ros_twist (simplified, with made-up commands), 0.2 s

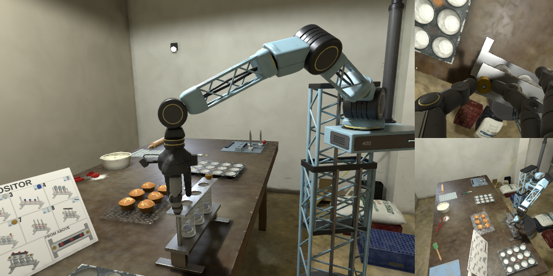R 378 -801 213, 0 0 -100, -100 5 0, 21, tips 0 -23 175, 30 95 176, 0 21 177, -30 95 177. Base. Camera 1142 -776 566, -98 9 -20, 10 99 -3

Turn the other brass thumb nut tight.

twist: {linear: {x: 0.001, y: -0.004, z: 0.000}, angular: {x: 0.00, y: -0.04, z: -0.56}}
gripper: {position: 0.006}
thumb: {thumb_x: 0.000, thumb_y: 0.000, thumb_z: 0.000}
index: {index_x: 0.000, index_y: 0.000, index_z: 0.000}
middle: {middle_x: 0.000, middle_y: 0.000, middle_z: 0.000}
ring: {ring_x: 0.000, ring_y: 0.000, ring_z: 0.000}
cmd_vel: {linear: {x: 0.000, y: 0.000}, angular: {z: 0.00}}
